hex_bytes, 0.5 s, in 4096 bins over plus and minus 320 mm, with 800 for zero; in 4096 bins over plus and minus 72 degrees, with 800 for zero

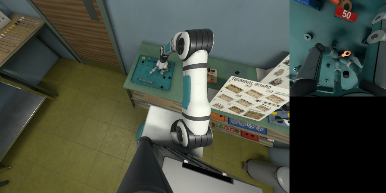R 158 811 587, 0 100 0, 62 0 -78, 9, tips 0 -12 134, 113 -37 129, 7 11 134, -8 10 134, -111 -36 131. Base. Camera 818, 0 93 36, 100 0 0

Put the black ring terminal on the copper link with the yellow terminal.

800800800800800800FFF80081F7F57DE80D81D7F27EB7F97FE7FD7F482A812827800800800
